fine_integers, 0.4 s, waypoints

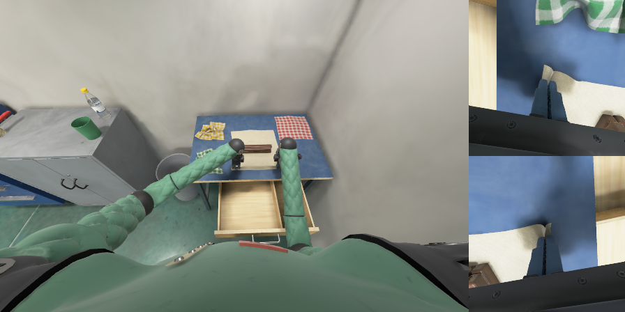R 639 -304 823, 3 0 -100, -100 3 -3, 2. L 645 -39 823, 3 0 -100, 100 -4 3, 2. Base. Camera 135 -5 1654, 58 -3 -81, -5 -100 0
63860,-30421,82305,-21730,22445,-292,179,64484,-3931,82252,22500,21636,324,181,0,0,0

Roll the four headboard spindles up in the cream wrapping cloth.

65774,-30498,86814,-21226,21916,-1304,60,66470,-4089,86784,21986,21154,1400,114,0,11,1
